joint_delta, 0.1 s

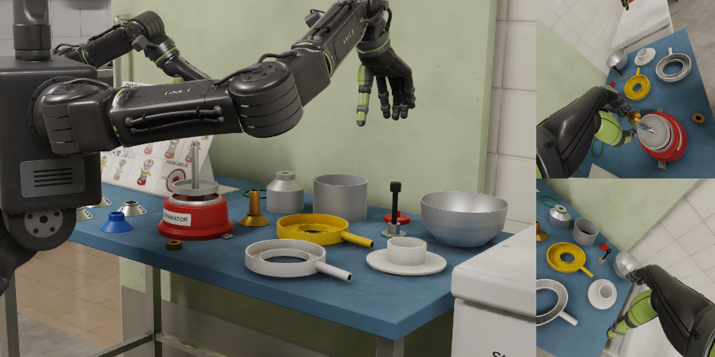R joints 102 50 -74 80 93 -79 2, 570 -263 308, -1 -1 -100, 87 50 -1, 96, tips 15 -12 123, 21 106 124, 4 106 125, -13 107 122, -28 104 102. L joints 91 65 -65 130 88 -76 31, 391 172 251, 2 -3 -100, -81 59 -3, 34, tips 15 -22 125, 24 -73 126, 6 -67 124, -10 -40 66, -21 -39 60. Torso joints 328. Base. Camera -269 -1488 524, 44 87 -22, 89 -45 1

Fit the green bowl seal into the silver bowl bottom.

Rt500500500i500500500r500500500l500500500 L500500500500500500500528t500530499i495470499m500524461r500500500l500500499
